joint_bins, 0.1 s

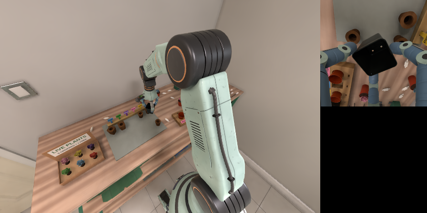R joints 7 21 97 1 54 11, 489 -56 1015, 0 1 -100, 95 -33 0, 59, tips 0 -38 146, 32 18 147, -32 18 146. Torso joints 283. Base. Head -33 46. Camera 39 166 1534, 58 -38 -72, -55 -84 0

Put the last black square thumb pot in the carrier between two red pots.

138 125 133 130 126 131 78 128 128 128 128 128 128 128 128 128 128 128 128 128 128 128
